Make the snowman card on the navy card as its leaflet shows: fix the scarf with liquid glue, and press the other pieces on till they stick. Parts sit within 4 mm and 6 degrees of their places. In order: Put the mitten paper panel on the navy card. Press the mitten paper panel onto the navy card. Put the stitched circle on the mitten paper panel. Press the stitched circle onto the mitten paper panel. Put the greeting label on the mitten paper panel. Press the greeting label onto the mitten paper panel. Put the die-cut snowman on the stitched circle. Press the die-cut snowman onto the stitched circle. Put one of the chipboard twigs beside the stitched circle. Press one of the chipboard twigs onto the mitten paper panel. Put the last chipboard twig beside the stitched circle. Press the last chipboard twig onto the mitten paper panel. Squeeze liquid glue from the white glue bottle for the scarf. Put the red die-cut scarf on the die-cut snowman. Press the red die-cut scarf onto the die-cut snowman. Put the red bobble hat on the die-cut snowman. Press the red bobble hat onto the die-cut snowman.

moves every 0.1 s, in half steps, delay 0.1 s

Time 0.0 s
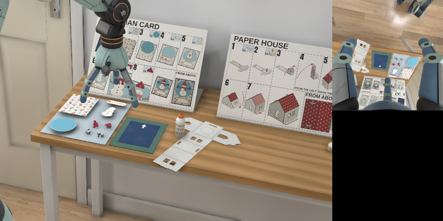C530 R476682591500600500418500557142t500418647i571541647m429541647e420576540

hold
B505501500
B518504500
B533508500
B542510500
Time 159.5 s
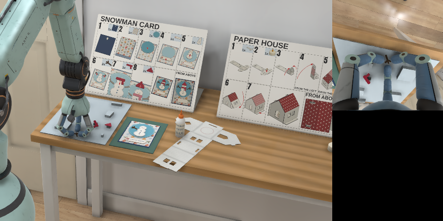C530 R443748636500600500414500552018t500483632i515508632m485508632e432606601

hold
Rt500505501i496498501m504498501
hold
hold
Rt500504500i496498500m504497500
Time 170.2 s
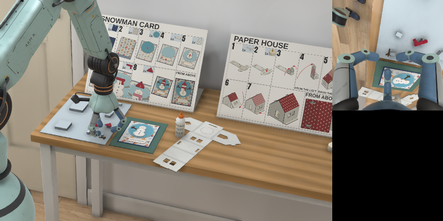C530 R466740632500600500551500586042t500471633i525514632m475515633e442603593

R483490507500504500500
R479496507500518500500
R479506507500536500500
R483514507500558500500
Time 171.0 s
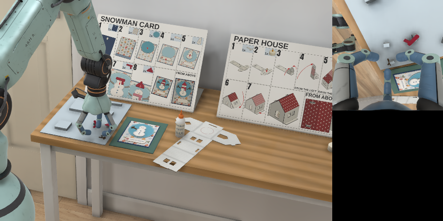C530 R460744634500600500590501543042t500471633i525514632m475515633e440605596

R500512500502516499500
R494506502
R489502505500502500500
R487500505
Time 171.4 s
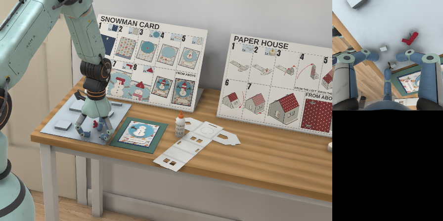C530 R459746634500600500595500532042t500471633i525514632m475515633e440607598

R487500505
R489500505
R490500506
R493500505
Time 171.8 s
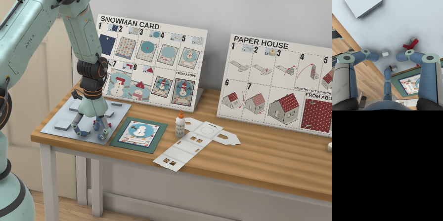C530 R457746635500600500595500532042t500471633i525514632m475515633e439607599

hold
R500494500
R500488500
R503480501
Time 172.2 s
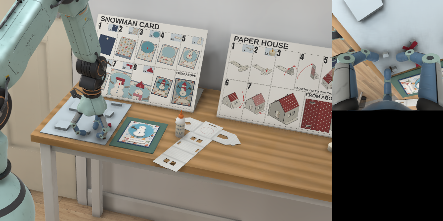C530 R456745636500600500595500532042t500471633i525514632m475515633e438606599

R506474504
R514474512
R518480517
R515488515
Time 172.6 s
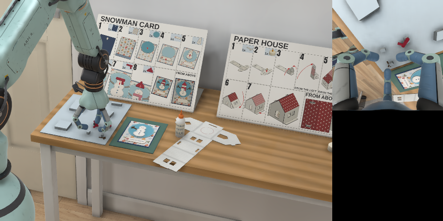C530 R458740637500600500595500532042t500471633i525514632m475515633e438603596

R510492509
hold
hold
R500500500
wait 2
R503502492
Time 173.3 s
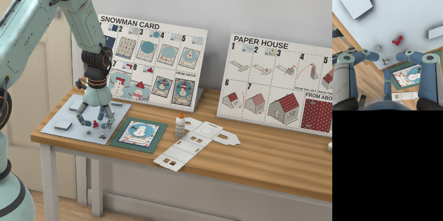C530 R460739639500600500595500532042t500471633i525514632m475515633e438603596

R508502482500502500500
R510502476500512500500
R508502477500526500500
R506504478500544500500
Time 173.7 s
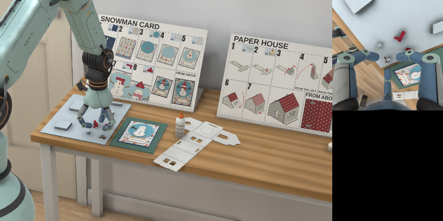C530 R461739636500600500596500528042t500471633i525514632m475515633e439603595

R509506479500558500500
R509508479500560500500
R508510482500560500500
R505514485500548500500
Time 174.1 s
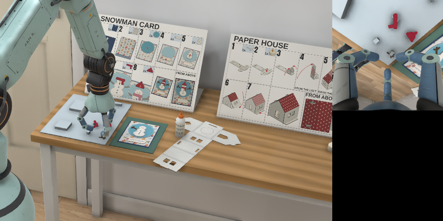C530 R463741631500600500599500489042t500471633i525514632m475515633e441602594

R504520488500538500500
R501522493500524500500
R501522497500512500500
R500518500
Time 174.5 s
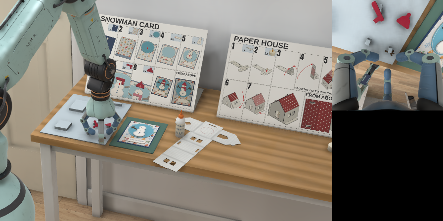C530 R464744628500600500592500460042t500471633i525514632m475515633e442604594

R500514500
R500510500
R500506500
hold
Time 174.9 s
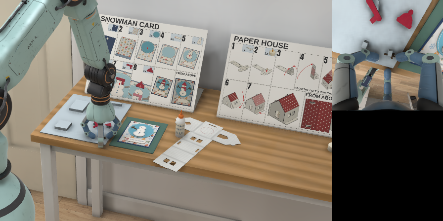C530 R464748628500600500591500459042t500471633i525514632m475515633e443607596

R500502500
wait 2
R494502496i501500501
R490502491
R486502488
R485502489i501501501
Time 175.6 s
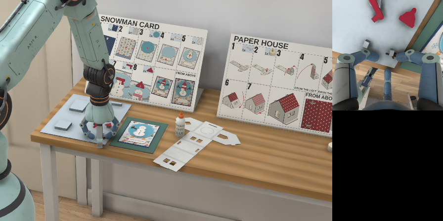C530 R463748628500600501591500459042t500471632i525514632m475515633e443606596

R485502489
R485502491498500501500
R485502491t500499501
R487502490i500500501
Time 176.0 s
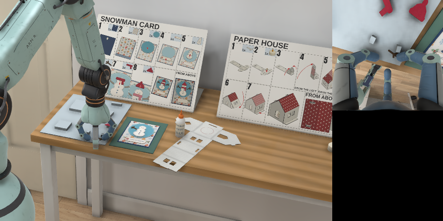C530 R460748626500600500591500459042t500471632i526515632m475515633e442605595

R491504493
R497502497t500499500
R497498499
R498490501
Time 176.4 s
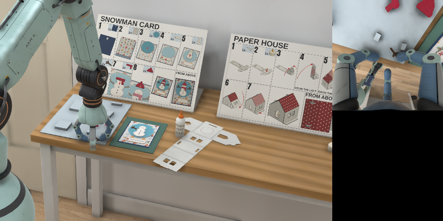C530 R458748624500600500591500459043t500471633i526515633m475515633e441604595

R501480502i499500500
R504474505t500501500
R509476511
R511482517
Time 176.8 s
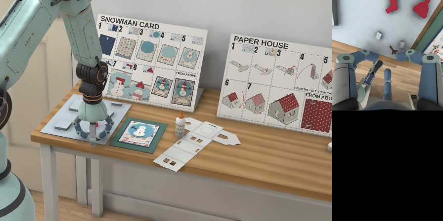C530 R458744625500600500591500459043t500470633i525515633m475515633e440602593

R511490515
R508494510
R504498505
hold
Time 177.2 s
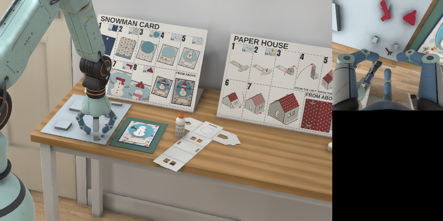C530 R460741628500600500591500459042t500471633i525515633m475515633e440601593

hold
hold
hold
R499502503500486500500t500505500i495497500m505497500
R500504506500470500500
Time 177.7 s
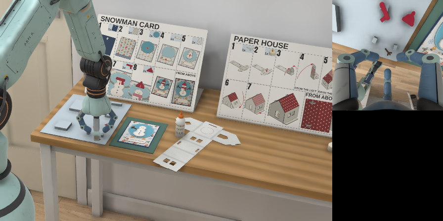C530 R460741628500600500592500460042t500471633i525515633m475515633e440601593

R500506506500452500500t500505500i495497500
R498506505500438500500t500503500i495497500m505497500
R498506505500434500500t500503500
R500508504500434500500t500503500
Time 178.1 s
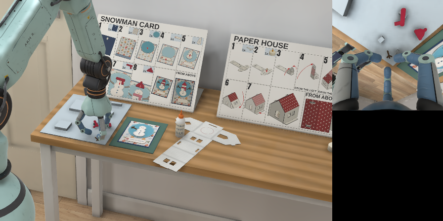C530 R460742629500600500600500499029t500477633i519511633m481511633e440602594

R502508504500434500500t500500499i497498498m502499498
R501508502500436500500t500502498i496497497m504498497
R500508500500444500500t500501500i501500500m499500500
R500508500500458500500i502501501m499501501
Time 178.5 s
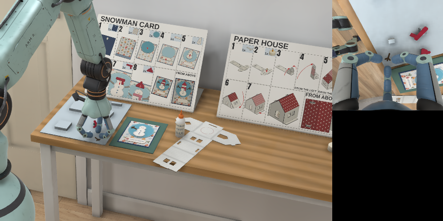C530 R460744630500600500589500547021t500479631i515509631m484509631e441604595

R500508500502474499500
R500510500502488499500
R500510500500496500500
R501512502
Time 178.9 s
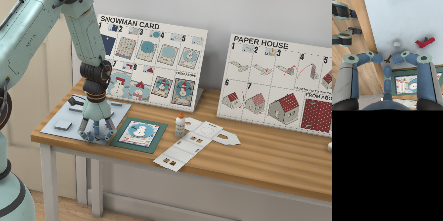C530 R460746630500600500579500561024t500480633i517510633m483510632e441605596

R500510500
R500506500
hold
hold
R496502500t500501499i498499499m501499499
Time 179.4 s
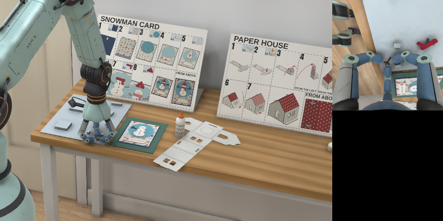C530 R460748630500600500579500561024t500480632i517510632m483510632e442607597

R490502502500502500500t500503499i496498498m503498498
R488502503
R490500502
R490500502500502500500t500501500m502499500
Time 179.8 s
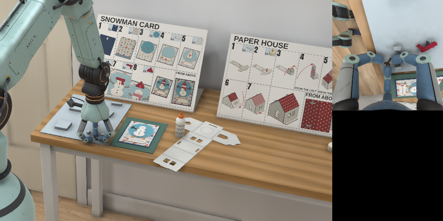C530 R459748630500600500580500561019t500483631i515509631m485509631e441607597

R490500502t500501500i499499500
Ri499499500
Rt500499501i502501502m498501502
R500500500i502501502m498501502
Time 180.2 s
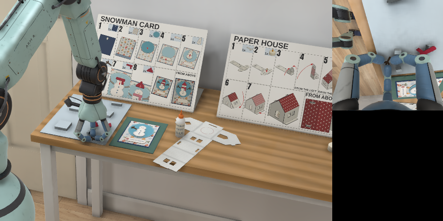C530 R457748630500600500580500560015t500484631i513508631m487508631e440606598

Rt500499501
R502500499500506500500t500499501
R503500497500514500500
R505500496500530500500
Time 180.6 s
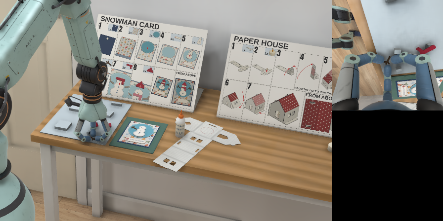C530 R457748630500600500582500557018t500483632i515508632m485509632e440606598

R505500496500546500500m499500501
R504500498500548500500
R500500500500542500500
R500502500500526500500
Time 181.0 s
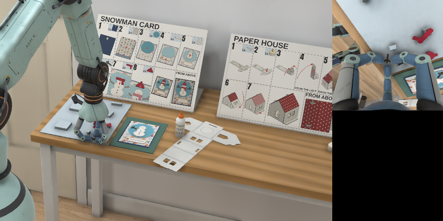C530 R458748630500600500596500529019t500482633i515508632m485509633e440606597

hold
hold
R498502501500506500500m499500500
R498504501500512500500t500505500i496498500m504498500
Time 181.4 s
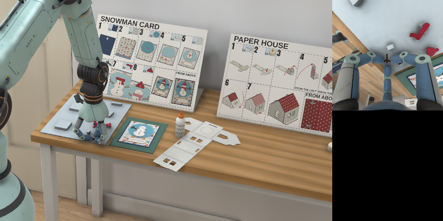C530 R458748630500600500598500521019t500482632i515508632m485509633e440606597

R498504501500510500500
R500504500i496498500
Rt500504500i496498500m504498500
R500504500i496498501m504498501
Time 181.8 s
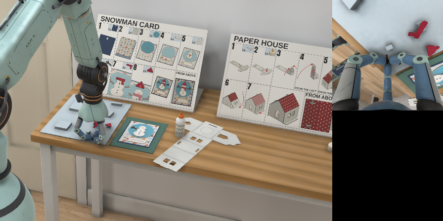C530 R458748630500600500599500515010t500487632i511506632m489507632e440606597

Rt500504501i496498501m504498501
Rt500499500i499500500m500499500
Rt500502498i497498497m503498497
R500506500500498500500t500502497i496497496m504497496
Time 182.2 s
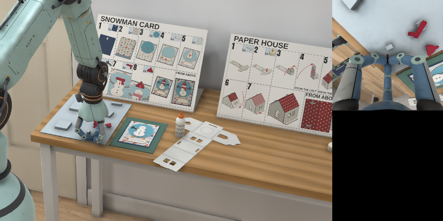C530 R458748630500600500599500515006t500489633i509505633m490506633e440606597

R500504500500490500500i496498497
R500504500500480500500m504498497
R500504500500476500500
R500502500500478500500
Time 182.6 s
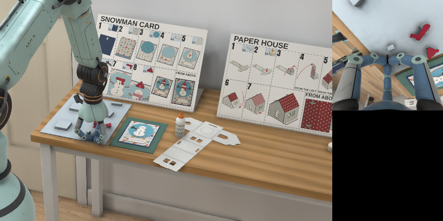C530 R458748630500600500597500524006t500489632i510505632m490505632e440606597

R500498500500486500500
R500496500
hold
hold
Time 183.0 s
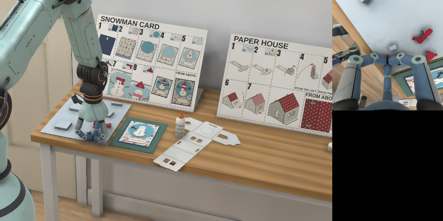C530 R458747630500600500595500532006t500489632i510505632m490506632e440606597

hold
R500492500
R503480501m504498498
R515470505500492500500t500502499i497499498
R532466510500480500500
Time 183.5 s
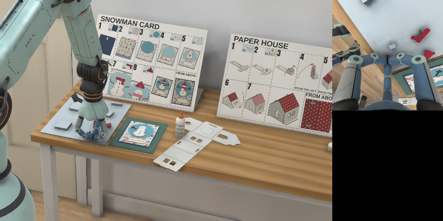C530 R458745630500600500595500532006t500489632i509505632m490506632e440604596

R559476521500470500500m503498498
R579492530500462500500
R587502531498458501500
R589504532500458500500
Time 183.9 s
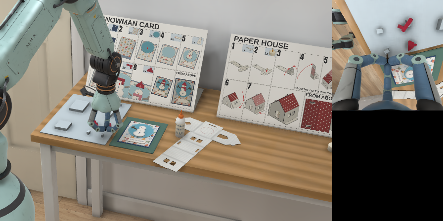C530 R470740634500600500586500552006t500489632i510505632m490505632e444605594

R591504532501458497500
R589504532499458498500
R585504532500456500500
R579506528502458499500
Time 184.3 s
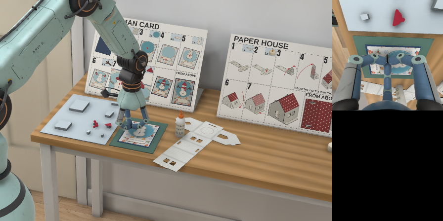C530 R490741641500600500565501576006t500489632i510505632m490505632e452614596

R559510521501466497500
R538514514499474498500
R520514507500484500500
R507510501502492499500
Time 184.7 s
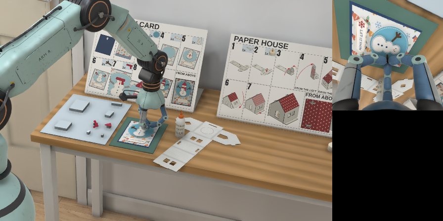C530 R503743646499600499542501591006t500489632i510505632m490505632e458624597

hold
hold
hold
hold
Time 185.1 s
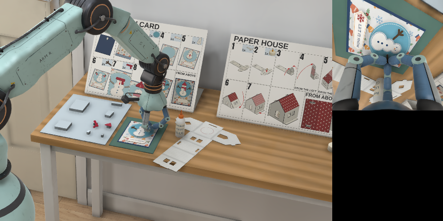C530 R504745646500600500539500592006t500489632i510505632m490505632e459625597

hold
R501506502
R501512502
R500512500
R500508500i498499499m502499498
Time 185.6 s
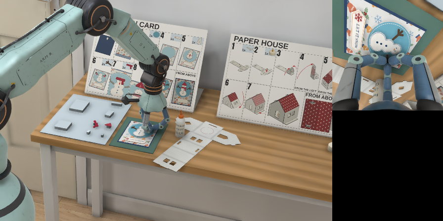C530 R504746646500600500539500592006t500489632i510505632m490505632e459626597

Rt500501500i499500500m501500500
Rt500499500i501501500m499501500
Rt500496500i503502500m497502500
hold
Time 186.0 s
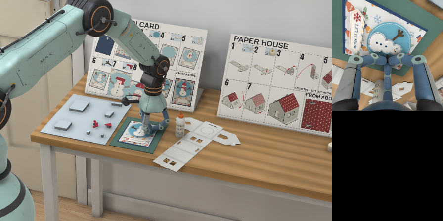C530 R504747646500600500539500592007t500488632i510505632m490506632e460627598

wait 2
Ri501500500m499500500
hold
R500498500
hold
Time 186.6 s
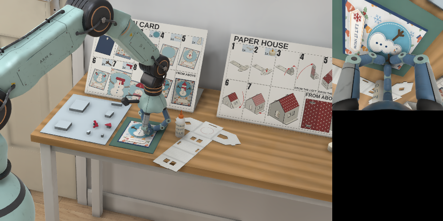C530 R504747646500600500539500592014t500485632i513507632m487507632e460627598

R500496500
R500494500
R500494500
R500496500
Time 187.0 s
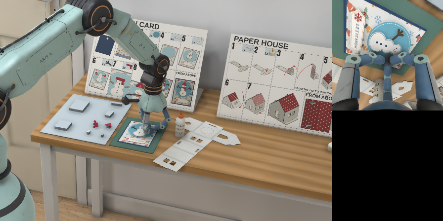C530 R504746646500600500539500592014t500485632i513507632m487507632e459626597

hold
R500498500
hold
Ri500501499
hold
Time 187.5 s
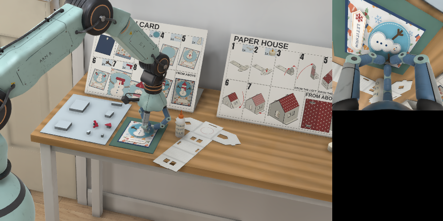C530 R504745646500600500539500592014t500485632i513507632m487507632e459626597

hold
hold
hold
R503506497500504500500i500500501
